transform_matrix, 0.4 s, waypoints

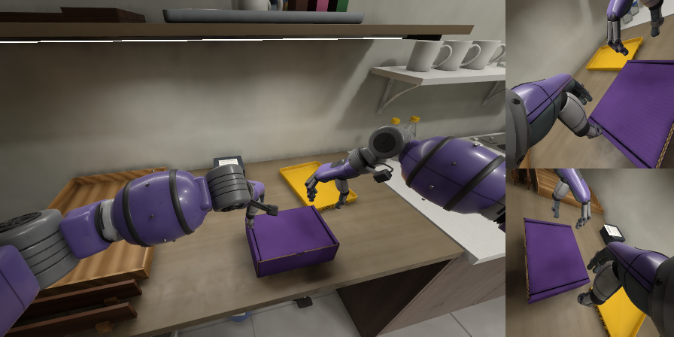R 517 -222 134, -3 -4 -100, 54 84 -5, 56, tips 15 12 124, 21 82 126, 4 83 125, -12 83 122. L 490 -24 117, 9 -3 -100, -94 32 -9, 56, tips 15 -11 124, 21 -82 126, 4 -82 125, -12 -83 122. Base. Camera 106 -3 532, 82 -3 -57, -4 -100 0
right matrix: -0.841 0.540 -0.027 0.517 0.541 0.840 -0.041 -0.222 0.000 -0.049 -0.999 0.134; gripper: 0.056; thumb: 0.015 0.012 0.124; index: 0.021 0.082 0.126; middle: 0.004 0.083 0.125; ring: -0.012 0.083 0.122
left matrix: -0.325 -0.942 0.085 0.490 -0.946 0.324 -0.031 -0.024 0.002 -0.091 -0.996 0.117; gripper: 0.056; thumb: 0.015 -0.011 0.124; index: 0.021 -0.082 0.126; middle: 0.004 -0.082 0.125; ring: -0.012 -0.083 0.122
base: 0.000 0.000 0.000

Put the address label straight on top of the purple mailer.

right matrix: -0.841 0.540 -0.027 0.517 0.541 0.840 -0.041 -0.223 0.000 -0.049 -0.999 0.133; thumb: 0.015 0.011 0.124; middle: 0.004 0.083 0.126; ring: -0.012 0.083 0.121
left matrix: -0.325 -0.942 0.085 0.490 -0.946 0.324 -0.031 -0.024 0.001 -0.091 -0.996 0.117; gripper: 0.057; middle: 0.004 -0.082 0.126
base: 0.006 0.017 -0.026
